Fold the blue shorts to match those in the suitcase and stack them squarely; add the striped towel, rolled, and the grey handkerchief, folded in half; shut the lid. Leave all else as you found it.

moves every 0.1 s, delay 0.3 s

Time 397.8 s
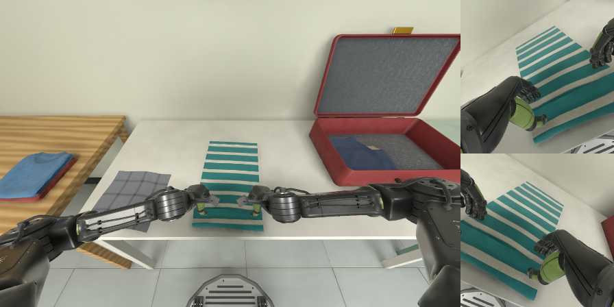C546 R523644318481598501501499600043t515518624i521576626m504576625r487576622l472578609e608582288 L479644320519598501499501400042t514482624i521424625m504424625r488424622l472421609e395600273 E500546

R500501489517500500500 L500501489517500500500t500501500i500499500r500499500e497509482
R500503491517500500500t500499500i500501500m500501500l501501500 L500503491517500500500t500501500i500499500m500499500r500499500l501499500e498508483
R500505492517500500500 L500505492517500500500e499509482
R500506493515500500500l500501500 L500506493515500499500e500509483
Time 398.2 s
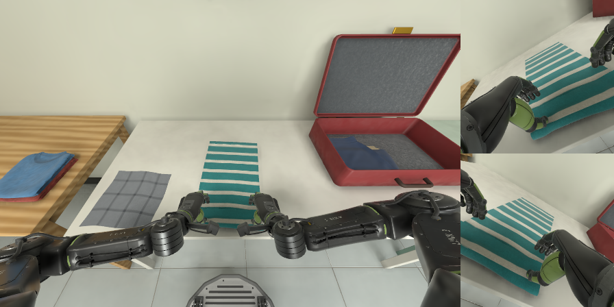C546 R523644314481595526500473596048t515515624i521579626m504578625r487580622l472581609e607589284 L479644315519595526500527404048t515485624i521422625m504422625r488421622l472419610e394604265 E500546

R500503496509500500500 L501503495509500499500
L500500498504500500500
hold
R500500500
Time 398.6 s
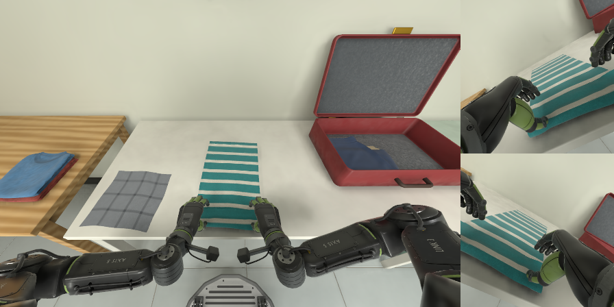C546 R523646312481587545500454589050t515515624i521579626m504579625r487580622l472582609e605596281 L479646314520587545500546411049t515485624i521421625m504421625r488420621l473418610e394608259 E500546

hold
hold
R500499495497500500500t500501500i500499500m500499500r500499500l500499500 L500499497496500500500t500499500i500501500m500501500r500501500l500501500
R500499491493500500500r500497500l500497500 L501499493492500500500r500505500l500504500
R500500489490501500500t501508499i500496499m500498499 L501499492490500500500t500492500i500504500m500502500r500506500l500506500
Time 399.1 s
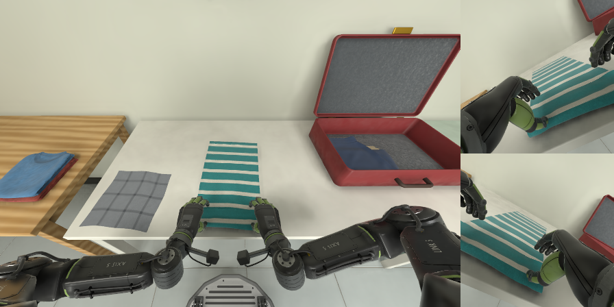C546 R523646312481587545500454589050t515515624i521579626m504579625r487580622l472582609e605596281 L479646314519587546500546411049t515485624i521421625m504421625r488420621l473418610e394608259 E500546

R500501490490500501500t500503500i500497500m500497500r500497500l500497500 L501500492489500500500t500497500m500503500r500502500l500502500
R500503492492500501500t501510499i500495500m500497500 L500503493491500500500t500490498i500505499m500504499r500503500l500504500
R500505494494500500500t500500501i500498500m500497500r500498500l500498500 L500505494494500501500t500501500i499500500m501500500r500499500l500500499
R500508496t500505500i500497500e498500502 L500507496497500501500t500497500i500502500m500501500
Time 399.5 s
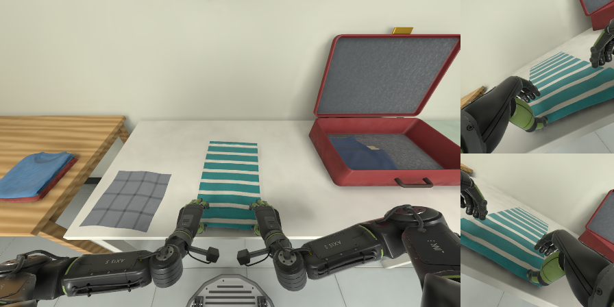C546 R523647309481592535501464593043t515519624i521576625m504578625r487577622l472579609e606595280 L479646311519592535500536407043t515481624i521424625m504422625r488425622l473423609e393607260 E500546

R500509497498500500500t499497500i501500500m501500500r500497500l500497500 L500508498498500500500t500503501i500499501m500500501r500501500l500501500
R500508499497500500500t500504499i500497500m500499500 L500509499497500500500t500494500i500503500m500502500
R500506500496500500500t500501500i500497500m500496500r500496500l500496500 L500507500496500500500t500498500i500504500m500505500r500504500l500504500
R500504503495500500500i500497500m500495500 L500505502495500500500t500495499m500502499r500504500l500503500
